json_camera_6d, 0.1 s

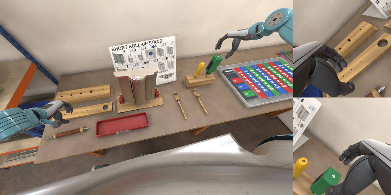R 419 -254 594, -10 53 84, -24 -84 49, 66, tips 15 6 124, 24 87 125, 6 87 125. L -375 88 515, 0 54 84, 20 82 -53, 38, tips 15 -20 124, 23 -73 125, 6 -73 125. Base. Camera 623, 0 -55 -84
{"right": {"position": [0.419, -0.254, 0.594], "rotation": [-0.966, 0.154, -0.208, -0.240, -0.836, 0.493], "gripper": 0.066, "thumb": [0.015, 0.006, 0.124], "index": [0.024, 0.087, 0.125], "middle": [0.006, 0.087, 0.125]}, "left": {"position": [-0.375, 0.088, 0.515], "rotation": [0.980, -0.170, 0.107, 0.200, 0.824, -0.529], "gripper": 0.038, "thumb": [0.015, -0.020, 0.124], "index": [0.023, -0.073, 0.125], "middle": [0.006, -0.073, 0.125]}, "base": [0.000, 0.000, 0.000]}

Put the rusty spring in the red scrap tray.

{"right": {"position": [0.419, -0.254, 0.594], "rotation": [-0.966, 0.154, -0.208, -0.240, -0.836, 0.494], "gripper": 0.066, "thumb": [0.015, 0.006, 0.124], "index": [0.024, 0.088, 0.125], "middle": [0.006, 0.087, 0.125]}, "left": {"position": [-0.400, 0.122, 0.527], "rotation": [0.979, -0.170, 0.108, 0.202, 0.824, -0.529], "gripper": 0.038, "thumb": [0.015, -0.020, 0.124], "index": [0.023, -0.073, 0.125], "middle": [0.006, -0.073, 0.125]}, "base": [0.000, 0.000, 0.000]}
